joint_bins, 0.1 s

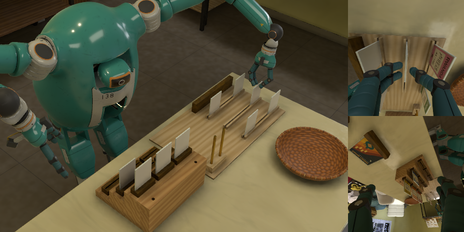R joints 71 119 -56 111 136 -69 -144, 379 -391 1094, 22 42 -88, -89 45 -1, 126, tips 0 -75 146, 12 74 147, -12 74 147. L joints 86 101 -109 77 -51 62 -15, 371 591 870, 2 -20 -98, 99 10 0, 14, tips 0 16 145, 12 -15 146, -12 -15 146. Torso joints 467. Base. Camera 1231 -852 2025, -52 56 -64, 70 71 5

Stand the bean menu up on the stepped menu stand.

128 128 128 128 128 128 128 255 128 128 128 128 128 128 128 128 128 122 124 127 125 132 122 125 21 128 125 128 128 130 128 128 131 128 128 128 128 128
